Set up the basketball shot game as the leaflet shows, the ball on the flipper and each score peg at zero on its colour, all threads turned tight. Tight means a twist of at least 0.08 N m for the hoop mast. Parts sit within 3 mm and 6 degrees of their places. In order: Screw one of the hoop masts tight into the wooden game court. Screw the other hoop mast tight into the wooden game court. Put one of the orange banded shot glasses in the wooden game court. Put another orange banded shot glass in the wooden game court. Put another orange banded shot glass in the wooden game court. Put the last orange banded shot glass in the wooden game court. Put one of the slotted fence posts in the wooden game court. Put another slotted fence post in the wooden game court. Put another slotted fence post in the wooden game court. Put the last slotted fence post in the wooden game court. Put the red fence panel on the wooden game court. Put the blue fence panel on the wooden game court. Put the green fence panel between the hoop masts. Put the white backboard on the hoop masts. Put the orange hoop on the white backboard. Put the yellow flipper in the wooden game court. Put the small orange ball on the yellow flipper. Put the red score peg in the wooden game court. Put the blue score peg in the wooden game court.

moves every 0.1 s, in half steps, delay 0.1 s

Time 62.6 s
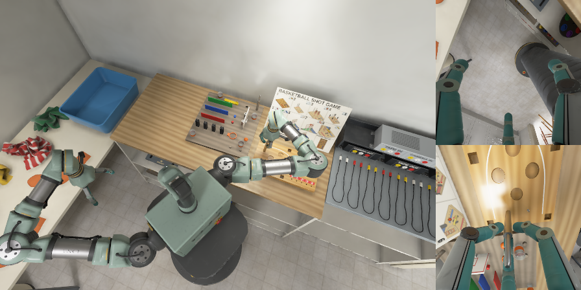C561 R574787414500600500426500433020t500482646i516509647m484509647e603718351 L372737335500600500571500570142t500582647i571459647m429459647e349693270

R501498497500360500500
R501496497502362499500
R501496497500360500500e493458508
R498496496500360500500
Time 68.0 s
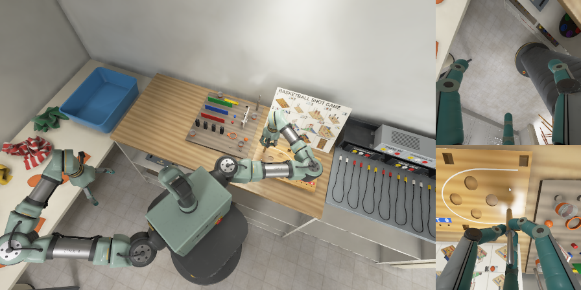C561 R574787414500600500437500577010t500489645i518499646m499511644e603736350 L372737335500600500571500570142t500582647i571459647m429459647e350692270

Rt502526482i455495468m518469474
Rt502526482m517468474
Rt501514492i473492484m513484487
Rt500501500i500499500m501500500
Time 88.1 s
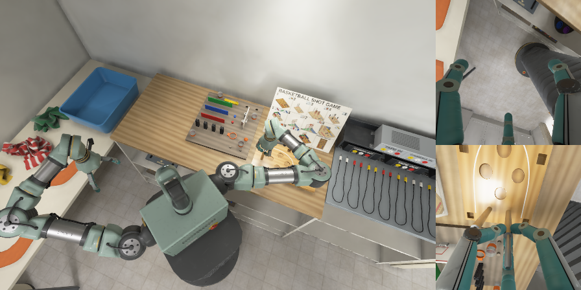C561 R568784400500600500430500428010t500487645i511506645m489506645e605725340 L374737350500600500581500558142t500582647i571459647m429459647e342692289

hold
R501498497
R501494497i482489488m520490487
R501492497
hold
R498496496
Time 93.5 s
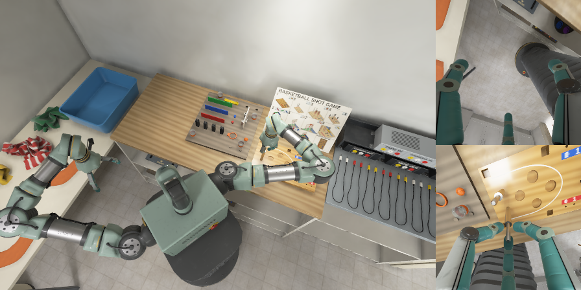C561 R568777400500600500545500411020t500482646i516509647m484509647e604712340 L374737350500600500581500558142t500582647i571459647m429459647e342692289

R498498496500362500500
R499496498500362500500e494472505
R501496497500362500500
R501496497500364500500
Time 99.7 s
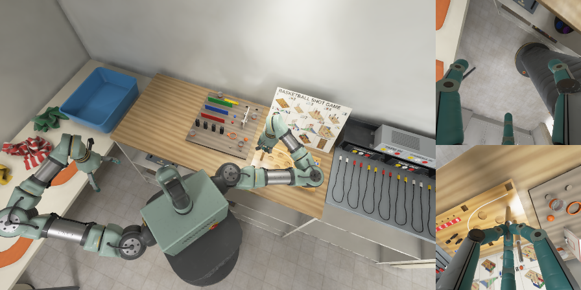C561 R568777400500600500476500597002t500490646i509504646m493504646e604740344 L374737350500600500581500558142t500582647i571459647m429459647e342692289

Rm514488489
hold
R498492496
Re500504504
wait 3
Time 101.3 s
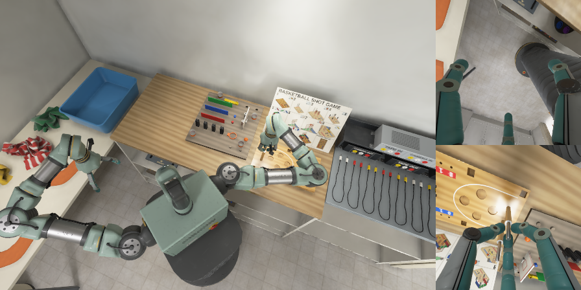C561 R568776400500600500406500533013t500485647i513507646m488506646e605731342 L374737350500600500581500558142t500582647i571459647m429459647e342692289

R500498496500364500500e502462495
R498498496500364500500
R498498496500364500500
R499496498500364500500e499456498
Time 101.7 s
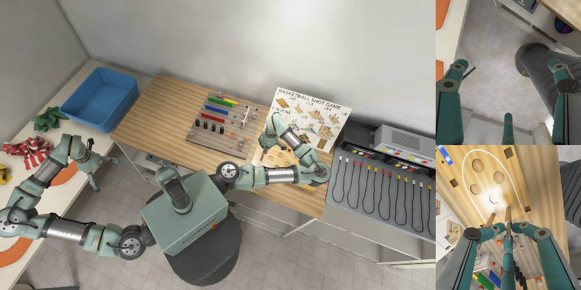C561 R568777400500600499410500456014t500485647i513507646m487507646e605724341 L374737350500600500581500558142t500582647i571459647m429459647e342692289

R501496497501364502500
R501496497501364502500e496464497
R501496497501364502500
R498498496502364499500e496464500
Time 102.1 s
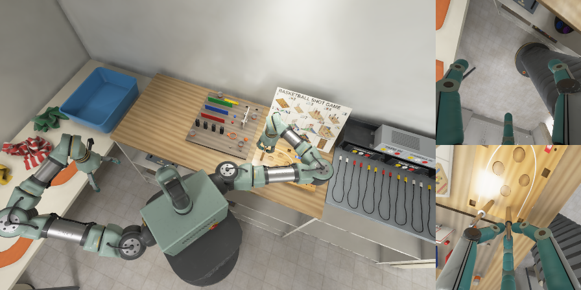C561 R568776400500600500460499408014t500485647i513507646m487507646e605718340 L374737350500600500581500558142t500582647i571459647m429459647e342692289

R500498496502364499500
R498498496500364500500e496468502
R501496497500364500500
R499496498500364500500
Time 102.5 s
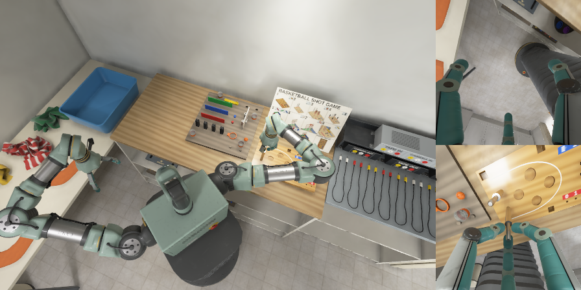C561 R568776400500600500546500411014t500485647i513507646m487507646e604710340 L374737350500600500581500558142t500582647i571459647m429459647e342692289

R501498497501364502500e494468501
R501498497500364500500
R501498497500364500500e495474503
R501496497500364500500
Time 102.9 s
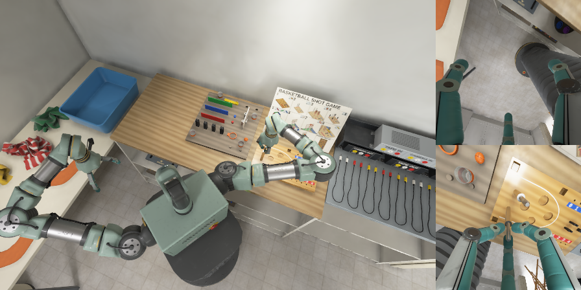C561 R568777400500600500596499471014t500485647i513507646m487507646e603704340 L374737350500600500581500558142t500582647i571459647m429459647e342692289

R498496496501364502500
R498496496500364500500e493472504
R500498496500364500500
R501498497500364500500
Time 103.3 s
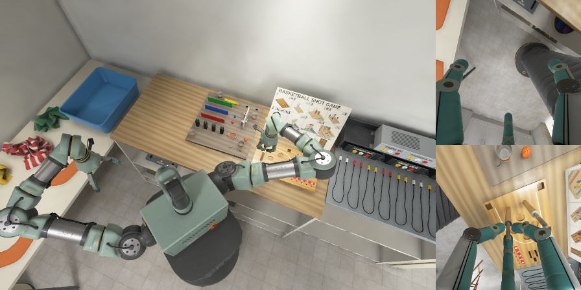C561 R568776400500600500588500548014t500485647i513507646m487507646e601700341 L374737350500600500581500558142t500582647i571459647m429459647e342692289

R501498497500364500500e492476506
R499498498500364500500
R499498498500372500500
R499496498500408500500
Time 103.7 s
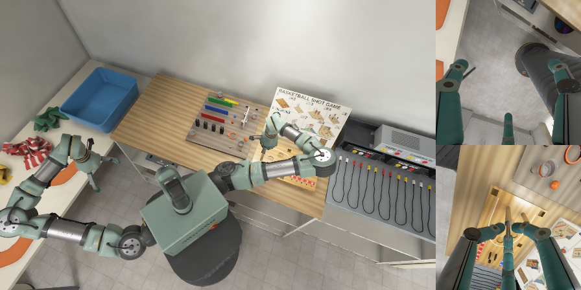C561 R568777400500600500537500593014t500485647i513507646m487507646e600696341 L374737350500600500581500558142t500582647i571459647m429459647e342692289

R501496497
hold
hold
hold
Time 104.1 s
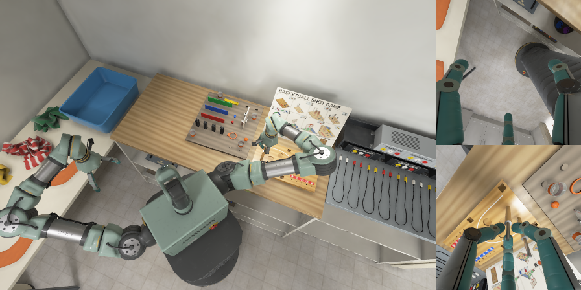C561 R568776400500600500507500600014t500485647i513507646m487507646e599693342 L374737350500600500581500558142t500582647i571459647m429459647e342692289

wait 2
R499500498
Re504510503
R501500497
hold
R501498497
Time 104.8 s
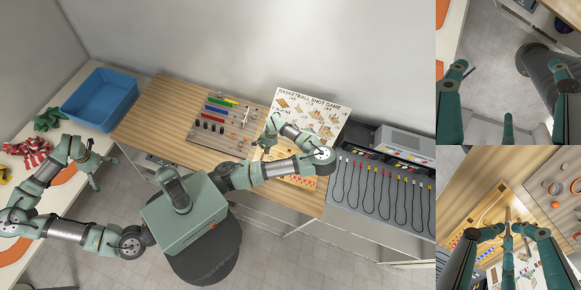C561 R568777400500600500507500600014t500485647i513507646m487507646e600695341 L374737350500600500581500558142t500582647i571459647m429459647e342692289

hold
hold
Rt500505500i496498501m504498501
hold
Rt500506500i496498500m504498500
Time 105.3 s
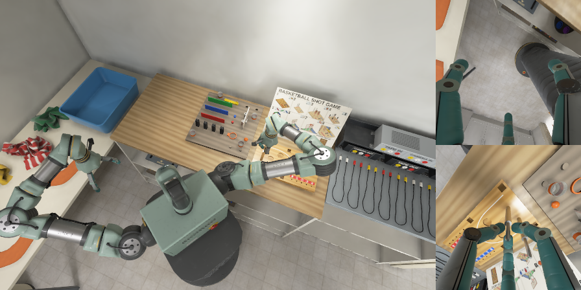C561 R568777400500600500507500600013t500485647i513507646m487507646e600695342 L374737350500600500581500558142t500582647i571459647m429459647e342692289

Rt500501500i494497500m506497500
Ri494497499
Rt500502499i498499499m502499499
Rt500509496i492496494m507496494
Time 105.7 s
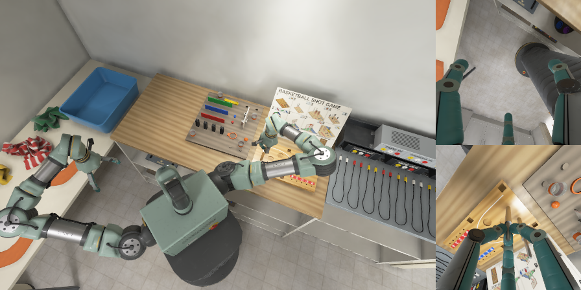C561 R568777400500600500507500600005t500488647i509505648m492505648e600695342 L374737350500600500581500558142t500582647i571459647m429459647e342692289

Rt500514493i486492490m514492490
Rt500516491i482490487m518490487
Rt500515492
R501496497500522500500
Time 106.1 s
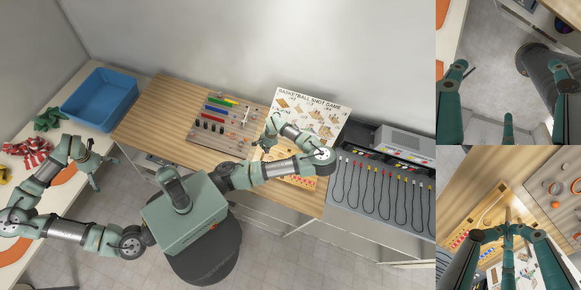C561 R568777400500600500507500600002t500490646i508505646m493504646e600695342 L374737350500600500581500558142t500582647i571459647m429459647e342692289

R501496497500564500500m516490489
R501496497500606500500e506518499
R499496498500628500500
R499496498500636500500e512530496
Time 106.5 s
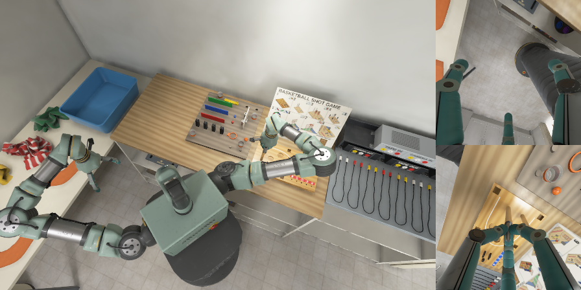C561 R568777400500600500553500585002t500490647i508505646m493505646e601697341 L374737350500600500581500558142t500582647i571459647m429459647e342692289

R499496498502636499500
R501496497502636499500
R499496498502636499500e508528498
R499496498500636500500
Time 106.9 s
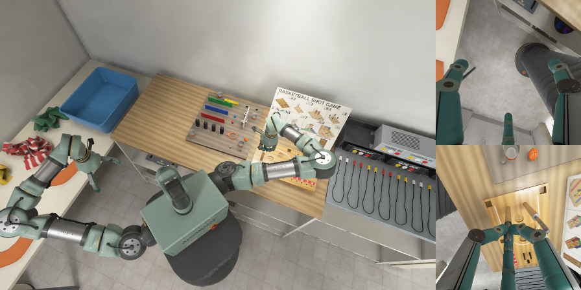C561 R568777400500600500595500532002t500490647i508505646m493504646e602700341 L374737350500600500581500558142t500582647i571459647m429459647e342692289

R499496498500636500500e509534500
R502496499500636500500i484489488m516489488
R502496499500636500500e509536500
R502496499500636500500
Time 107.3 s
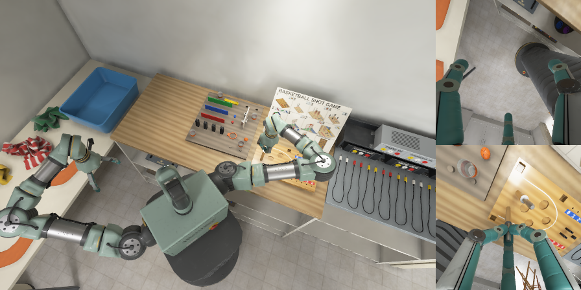C561 R568777400500600499584500446002t500491647i508505646m492504646e603707340 L374737350500600500581500558142t500582647i571459647m429459647e342692289

R499496498502636499500e507538501
R500496500502636499500
R500494500502636499500e505538504
R502494499500636500500
